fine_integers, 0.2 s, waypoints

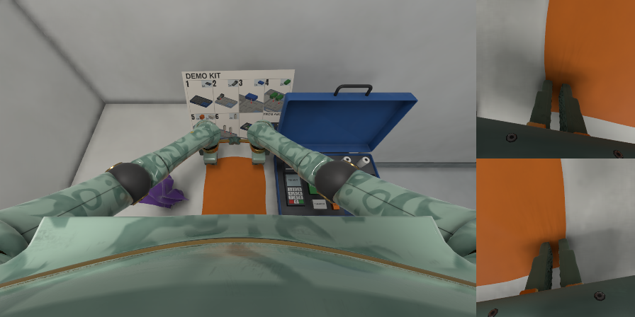R 441 -78 14, 1 -1 -100, 100 -1 1, 10. L 440 104 13, 0 1 -100, -100 0 0, 11. Base. Head 0 63. Camera 84 0 734, 45 0 -89, 0 -100 0
44105,-7757,1354,22196,22067,-16,1007,44040,10352,1345,-22160,22169,59,1068,0,0,0,-12,11001

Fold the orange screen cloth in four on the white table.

43936,-7785,1114,22244,22114,-118,804,43781,10350,1103,-22204,22215,165,767,-2,-4,-6,-16,10996
